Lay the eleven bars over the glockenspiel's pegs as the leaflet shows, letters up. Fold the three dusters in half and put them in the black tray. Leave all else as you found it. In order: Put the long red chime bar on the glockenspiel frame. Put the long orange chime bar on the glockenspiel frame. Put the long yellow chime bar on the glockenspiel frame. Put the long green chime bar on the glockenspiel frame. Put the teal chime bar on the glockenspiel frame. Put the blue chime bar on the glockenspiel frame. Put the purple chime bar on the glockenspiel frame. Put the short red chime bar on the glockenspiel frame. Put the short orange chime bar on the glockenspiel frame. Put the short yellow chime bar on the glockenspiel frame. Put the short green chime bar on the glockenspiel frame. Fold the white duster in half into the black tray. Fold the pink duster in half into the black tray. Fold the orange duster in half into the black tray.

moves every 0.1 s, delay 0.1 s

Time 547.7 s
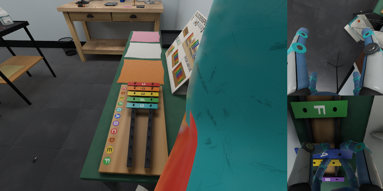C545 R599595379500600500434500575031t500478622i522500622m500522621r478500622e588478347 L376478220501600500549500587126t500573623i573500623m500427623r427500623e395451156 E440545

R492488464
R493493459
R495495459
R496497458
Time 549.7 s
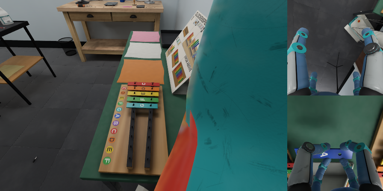C545 R545582326500600499433500574031t500478622i522500622m500522621r478500622e579470353 L376477220501600500549500587126t500573623i573500623m500427623r427500623e395451156 E440545

R459497497i475499487r525499487
R459498496i475499487r525499487
R459498496i475499487r525499487e476520507
R459498496i475499486r525499486
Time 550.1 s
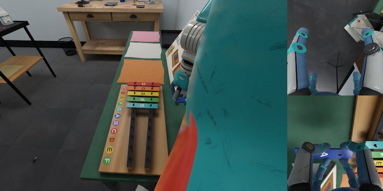C545 R530582325500600499433500574031t500478622i522500622m500522622r478500622e574476355 L376477220501600500549500587126t500573623i573500623m500427623r427500623e395451156 E440545

R458499496i475499486r525499486
R459499495i475499486r525499486
R459499495i475499487r525499487
R459499495i475499487r525499487
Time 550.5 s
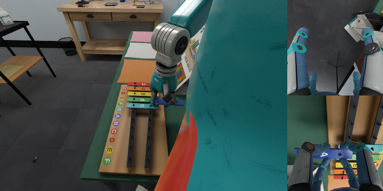C545 R509582322500600499433500574031t500478622i522500622m500522622r478500622e559488357 L376478220501600500549500587126t500573623i573500623m500427623r427500623e395451155 E440545

R460499494i475499487r525498487
R466503494i475498486r525498486
R474507494i475498486r525498486
R482508496i475498486r525498486
